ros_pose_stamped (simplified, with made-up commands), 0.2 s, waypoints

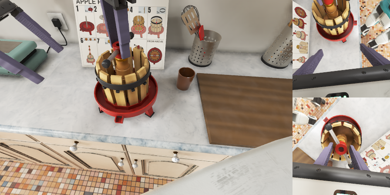R 494 -68 241, 0 0 -100, 97 26 0, 56. L 530 130 219, -15 -48 -86, -96 29 0, 128. Base. Head -19 51. Camera 142 -25 448, 60 -21 -78, -33 -95 0
right_pose: {position: {x: 0.4944, y: -0.0676, z: 0.2414}, orientation: {x: -0.609, y: -0.793, z: 0.000, w: 0.002}}
right_gripper: {position: 0.0565}
left_pose: {position: {x: 0.5298, y: 0.1304, z: 0.2186}, orientation: {x: 0.574, y: -0.776, z: 0.155, w: 0.210}}
left_gripper: {position: 0.1279}
base: {forward: 0.0000, left: 0.0000, turn_left: 0.000}
head: {pan: -0.331, tilt: 0.888}

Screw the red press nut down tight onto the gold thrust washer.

right_pose: {position: {x: 0.4943, y: -0.0679, z: 0.2420}, orientation: {x: -0.609, y: -0.793, z: 0.000, w: 0.003}}
right_gripper: {position: 0.0204}
left_pose: {position: {x: 0.5298, y: 0.1303, z: 0.2186}, orientation: {x: 0.574, y: -0.776, z: 0.155, w: 0.210}}
base: {forward: 0.0000, left: -0.0001, turn_left: 0.000}
head: {pan: -0.334, tilt: 0.889}
